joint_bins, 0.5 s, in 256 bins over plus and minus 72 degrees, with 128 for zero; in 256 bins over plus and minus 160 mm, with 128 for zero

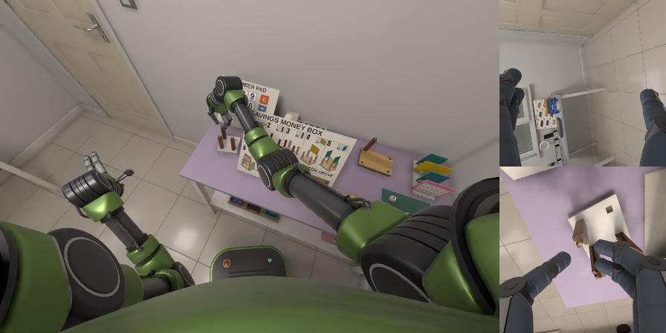R joints -23 45 58 22 -70 147, 705 88 141, -1 0 -100, -57 -82 0, 26, tips 0 -22 145, 12 21 146, -12 21 146. L joints 36 -7 135 0 -104 -1, 446 489 200, 72 53 -44, -36 -26 -90, 126, tips 0 75 145, 12 -74 147, -12 -74 147. Torso joints 578. Base. Head -4 61. Camera 99 -3 806, 49 -3 -87, -7 -100 0

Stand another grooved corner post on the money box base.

128 127 119 129 137 124 53 128 128 128 128 128 128 128 128 128 128 128 128 128 128 128 255 128 128 128 128 128 128 128 128 128 128 128 128 128 128 128
